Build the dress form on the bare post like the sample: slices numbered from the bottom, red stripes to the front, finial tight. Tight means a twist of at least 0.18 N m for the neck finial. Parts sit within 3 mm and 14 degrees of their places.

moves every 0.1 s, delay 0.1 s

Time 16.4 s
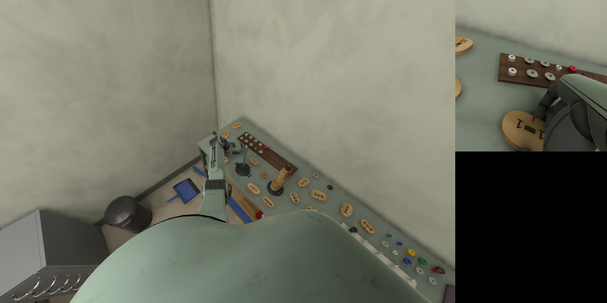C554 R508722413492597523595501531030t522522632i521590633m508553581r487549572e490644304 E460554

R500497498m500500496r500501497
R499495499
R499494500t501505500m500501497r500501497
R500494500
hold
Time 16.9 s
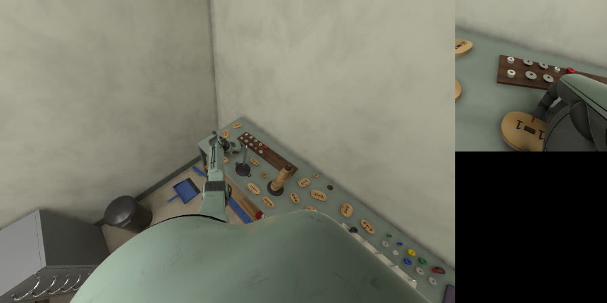C554 R508720413492597523595500531031t521522633i522590633m508554577r487551568e489645302 E460554

R500499500
hold
hold
R503492501500498500500
R508483503500496500500
R517476504500493500500
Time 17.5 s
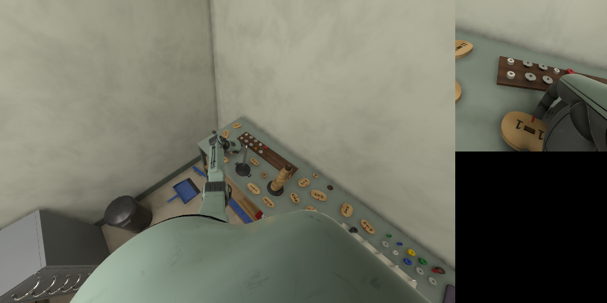C554 R509717413492597523595500533031t521522633i522590633m508554576r487551568e491646301 E460554

R525471506500490500500
R532465507500486500500
R536461506500483500500
R538462499500482500500
R537465491500481500500
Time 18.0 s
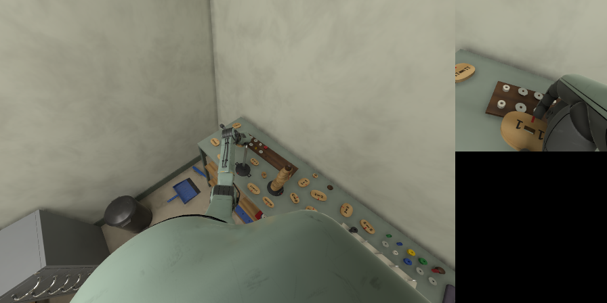C554 R524699416487597520584500555031t521522633i522590633m508554576r487551568e501648298 E460554

R536472481500479500500
R536478473500478500500
R535484466500478500500
R535486462500478500500
R534490460500479500500
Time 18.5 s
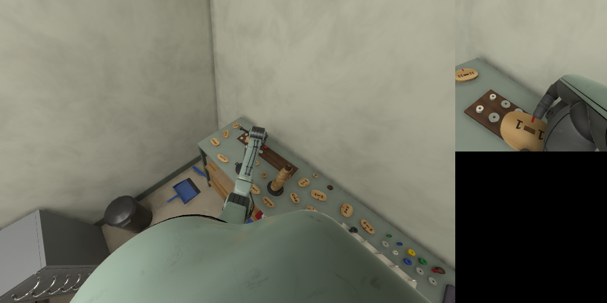C554 R544686402480597514556500583031t521522633i522590633m508554576r487551568e513653288 E460554

R531492462500480501500
R524495469499484501500
R516496479499490500500
R508498489499495500500
R503500496
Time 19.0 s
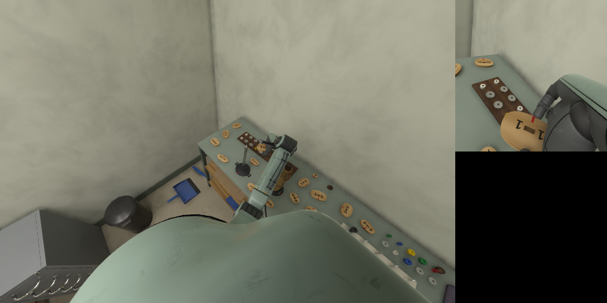C554 R557682386477597508530499595031t521522633i522590633m508554576r487551568e521653282 E460554

hold
hold
hold
B500500505
B500500515
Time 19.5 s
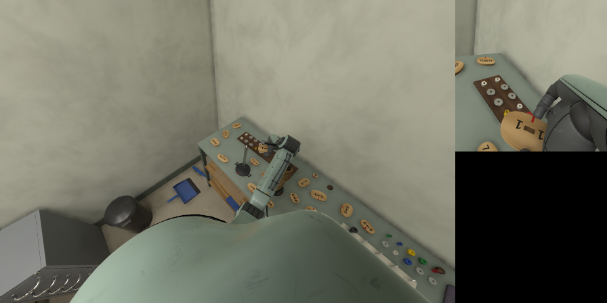C554 R557682385477597507529500596031t521522633i522590633m508554576r487551568e521653282 E460554

B500500524
R498500500500499500500 B500500523
R499500499 B501500512
R501500499500500500500 B505500503
B512500499
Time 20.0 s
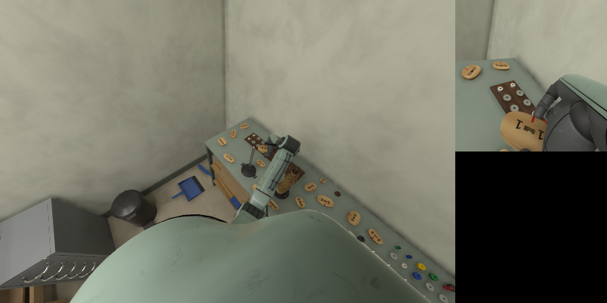C554 R557682385477597507529500596031t521522633i522590633m508554576r487551568e521653283 E460554

B521500499
B530500499
B539500500
B545500500
R499500501 B550500500
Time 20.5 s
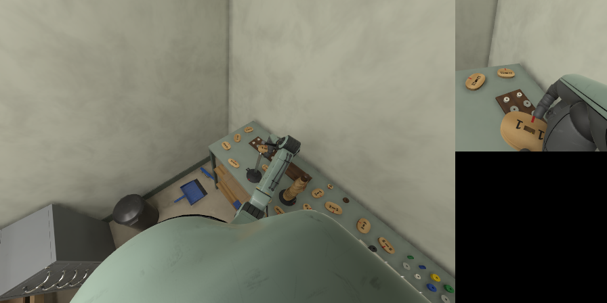C554 R557682385477597507529500596031t521522633i522590633m508554576r487551568e521653282 E460554

B555500500
B558500500
B560500500
B561500500
B560500501
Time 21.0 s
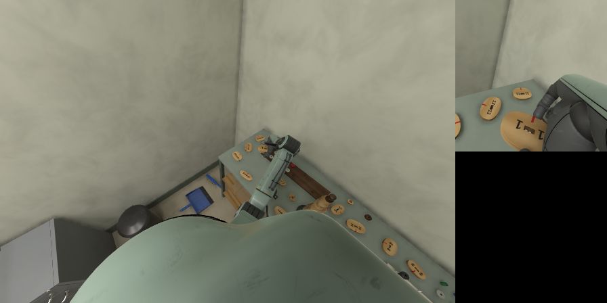C554 R557682385477597507529500596031t521522633i522590633m508554576r487551568e521653282 E460554

B557500501
B553500500
B548500500
B542500500
B536500500
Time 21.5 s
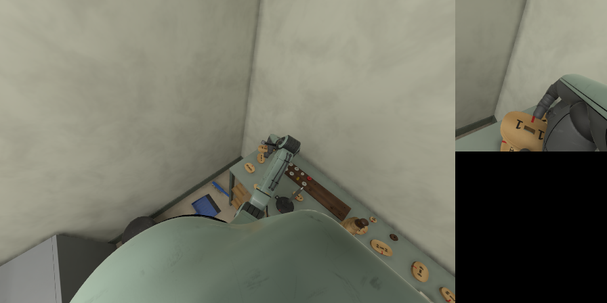C554 R558682385477597507529500596031t521522633i522590633m508554576r487551568e522653282 E460554

B528500500
B519500500
B510500500
B503500497
B499500488
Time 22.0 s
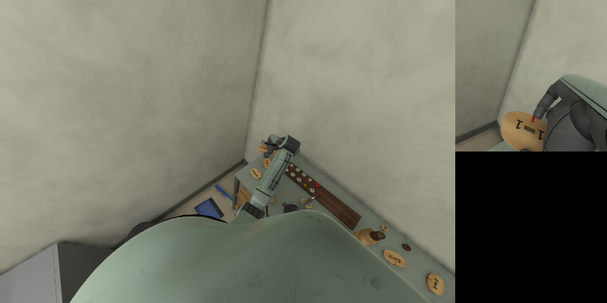C554 R557682385477597507529500596031t521522633i522590633m508554576r487551568e522653282 E460554

B499500480
B500500482
hold
hold
hold
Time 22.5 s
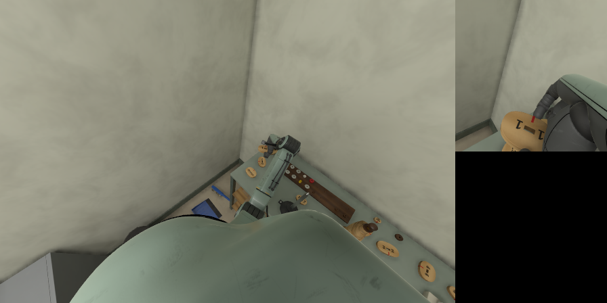C554 R557682385477597507529500596031t521522633i522590633m508554576r487551568e521653282 E460554

Rt502505499i500496499m500500499r500501499
hold
hold
R501508495500494500500
R502518489500487500500
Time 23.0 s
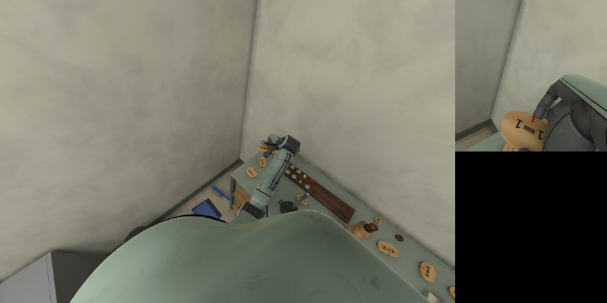C554 R558684384477597506525500597031t523522633i521590633m508554575r487552567e522653282 E460554

R504530482500480500500
R506538477500474500500
R506542475500471500500t499505498
R506542475500470500500
R506540476500472500500
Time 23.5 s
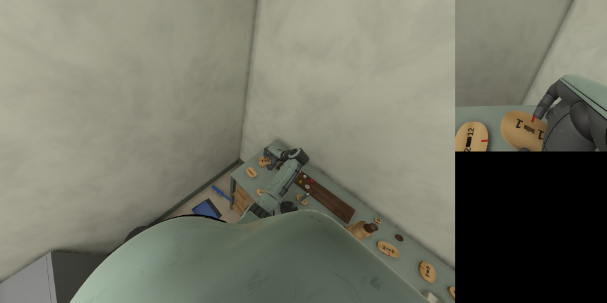C554 R560704372477597494477500597031t522522632i521590633m508554575r487552567e529651281 E460554

R505536478500475500500
R503531482500480500500
R502524489500487500500
R501519495500493500500
R501515498
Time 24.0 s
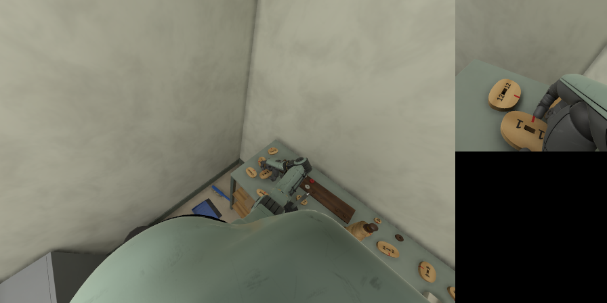C554 R562720364479597487448500585031t522522632i521590633m508554575r487552567e538644287 E460554

R500511499
R500505500500500499500
hold
hold
Rt499502500i500497499
Rt500501500i500499500
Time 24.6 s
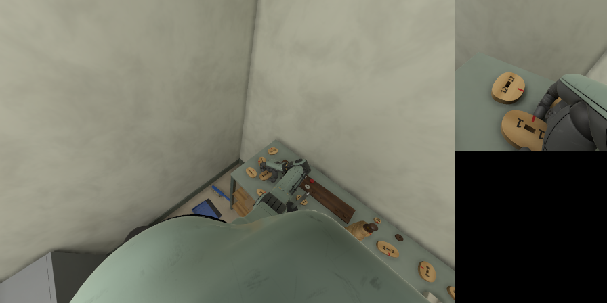C554 R562723364480597487447500585031t523522631i521590632m508554575r487552567e539643288 E460554

R499501500t500500501i500501501
R499499500t498499502i499501502
R499492500t497499503i499501503
R500485499500502500500t499498504i499501504
R500485499500508500500t498496508i499502507
R499488499500514500500t498493511i499507511m500499506r500498505
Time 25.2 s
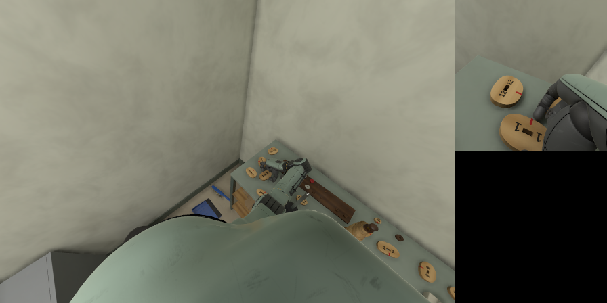C554 R562718363480597488450500586035t521519635i521593637m508554575r487552567e535646284 E460554

R498492498500518501500m500499507r500496508
R498495498500520501500t500494505m500501508r500498509
R499498498500522500500t499499501m500500507r500499507
R499498498500523500500t500498500m500500506r500500505
R497497498500523500500t500501499m500499504
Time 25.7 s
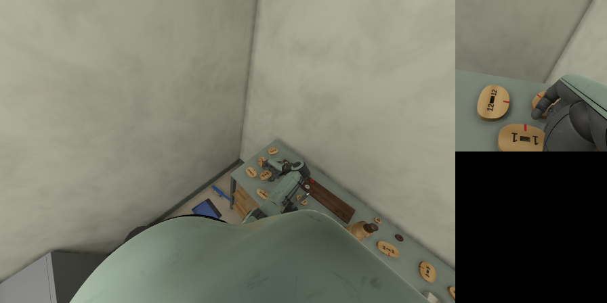C554 R562715363476597496484500599045t519512646i520600647m508553586r487548578e525656273 E460554

R497497498500524500500t499501500m500500502
R497498499500525500500m500500501
R497499499500525499500m500500501
R497498498500526499500
R496498498500527500500
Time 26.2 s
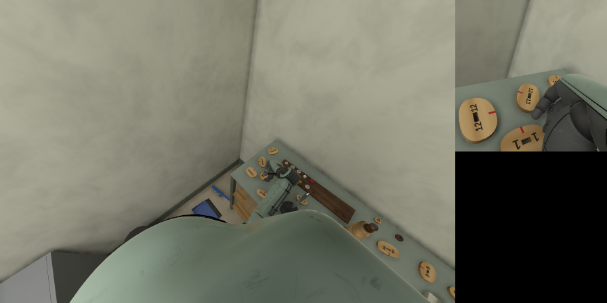C554 R560714363477597507531500595044t518513646i520599647m508553589r487548579e512663262 E460554

R497498499501527500500
R497499499500527500500
R496499499500526500500
R496499499500526500500
R497499499500526500500
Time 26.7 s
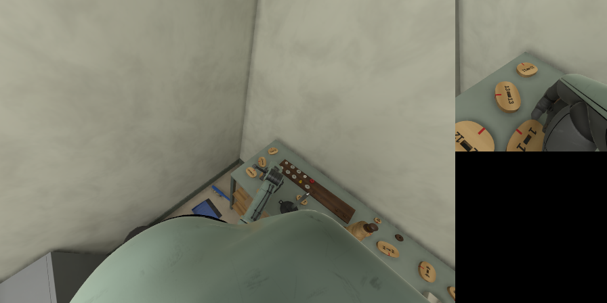C554 R559713362483597518574500568044t518513646i520599647m508553590r487548579e503665255 E460554

R497499500500526500500
R497500500500526500500
R497500500500527500500
R497500500499528500500
R497500500499529500500
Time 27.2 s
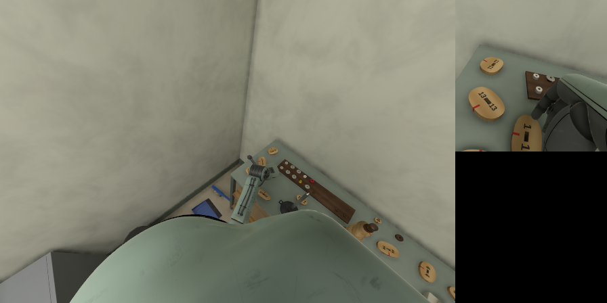C554 R558712362494597524597500523044t518513646i520599647m508553590r487548579e500665258 E460554

R497501500499529500500
R497502500499529500500
R498501500500530501500
R498501500500530501500
R498502501499529501500
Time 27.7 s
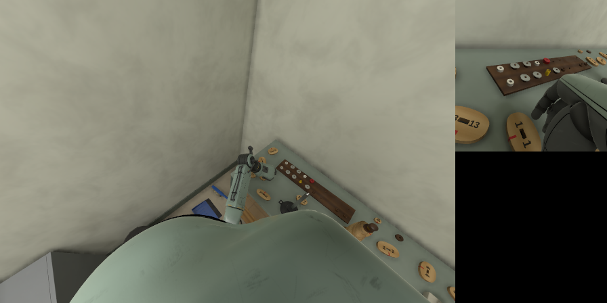C554 R557712362508597524595500468044t518513646i520599647m508553590r487548579e501661272 E460554

R498502501499529501500
R498502501499529501500
R498502501499528501500
R499502501499526501500
R500501500499519501500
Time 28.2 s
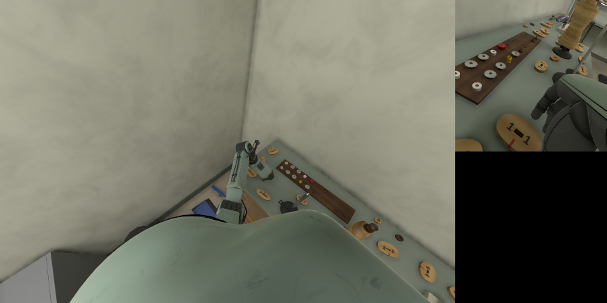C554 R557714362519597516564500423044t518513646i520599647m508553590r487548579e505652292 E460554

R500500500499512501500
R500500499500506500500
hold
hold
hold
